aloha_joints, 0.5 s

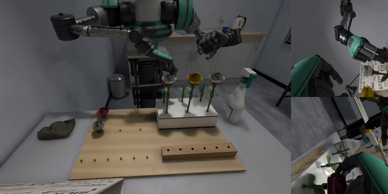R joints 84 41 -92 116 82 -44 -32, 403 37 1001, 32 8 -94, -18 98 3, 48, tips 13 14 124, 23 77 125, 6 78 126, -10 43 56, -22 42 51. L joints -11 43 18 124 121 -57 -108, 416 197 1108, 73 -52 -45, 25 81 -53, 10, tips 15 -29 124, 15 -65 125, 6 -43 74, -10 -40 66, -22 -39 59. Torso joints 330. Base. Camera 961 -97 1272, -84 6 -54, 9 100 -3
[-0.200, 0.753, 0.322, 2.160, 2.118, -0.989, -1.878, 0.11, 0.015, -0.029, 0.124, 0.015, -0.065, 0.125, 0.006, -0.043, 0.074, -0.010, -0.040, 0.066, -0.022, -0.039, 0.059, 1.467, 0.708, -1.606, 2.016, 1.439, -0.761, -0.555, 0.50, 0.013, 0.014, 0.124, 0.023, 0.077, 0.125, 0.006, 0.078, 0.126, -0.010, 0.043, 0.056, -0.022, 0.042, 0.051, 0.330, 0.000, 0.000, 0.000]

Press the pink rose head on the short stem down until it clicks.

[-0.201, 0.753, 0.322, 2.161, 2.117, -0.988, -1.878, 0.10, 0.015, -0.029, 0.124, 0.015, -0.065, 0.125, 0.006, -0.043, 0.074, -0.010, -0.040, 0.066, -0.021, -0.040, 0.058, 1.472, 0.575, -1.529, 1.753, 1.836, -1.022, -0.720, 0.57, 0.014, 0.011, 0.124, 0.023, 0.082, 0.125, 0.006, 0.082, 0.126, -0.010, 0.041, 0.063, -0.021, 0.040, 0.056, 0.330, 0.000, 0.000, 0.000]
